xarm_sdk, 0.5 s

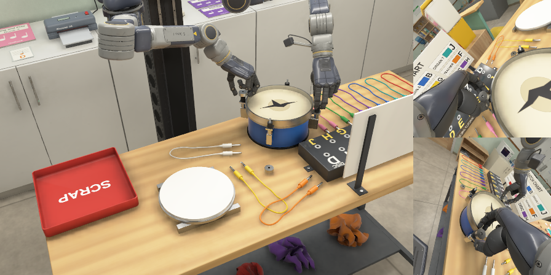R 347 58 134, 0 0 -100, 56 83 0, 31, tips 15 24 124, 24 70 126, 7 70 125, -10 40 66, -22 39 59. L 536 213 134, 0 -1 -100, -88 48 0, 19, tips 15 -30 124, 24 -64 125, 7 -66 125, -10 -41 57, -22 -42 51. Base. Camera 1361 -614 866, -71 37 -60, 50 86 -6
right.set_servo_cartesian([347.4, 58.1, 134.0, -179.9, 0.2, 146.1])
right.set_gripper_position(276)
right.move_thumb(14.9, 23.7, 124.2)
right.move_index(23.6, 69.9, 125.5)
right.move_middle(6.7, 69.8, 125.1)
right.move_ring(-10.2, 40.2, 65.7)
right.move_little(-21.7, 39.1, 59.3)
left.set_servo_cartesian([535.7, 213.4, 133.6, -179.9, -0.3, -118.9])
left.set_gripper_position(170)
left.move_thumb(15.4, -30.4, 123.8)
left.move_index(23.7, -63.7, 125.1)
left.move_middle(6.7, -65.6, 125.2)
left.move_ring(-10.2, -41.2, 56.9)
left.move_little(-21.7, -41.5, 51.5)
base.move(0.0, 0.0, 0.0)

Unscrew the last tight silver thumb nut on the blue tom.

right.set_servo_cartesian([347.6, 59.3, 134.3, -179.8, 0.3, 137.9])
right.set_gripper_position(277)
right.move_thumb(14.7, 23.7, 124.2)
right.move_index(23.3, 70.1, 125.6)
right.move_middle(6.7, 70.6, 125.9)
right.move_ring(-10.3, 40.2, 65.0)
right.move_little(-21.2, 38.9, 58.6)
left.set_servo_cartesian([535.8, 214.1, 134.7, -180.1, 0.2, -116.9])
left.set_gripper_position(37)
left.move_thumb(17.2, -44.4, 119.1)
left.move_index(22.8, -57.8, 123.1)
left.move_middle(5.9, -57.8, 122.2)
left.move_ring(-10.5, -41.5, 56.7)
left.move_little(-21.3, -41.1, 51.6)
base.move(0.0, 0.1, 0.0)
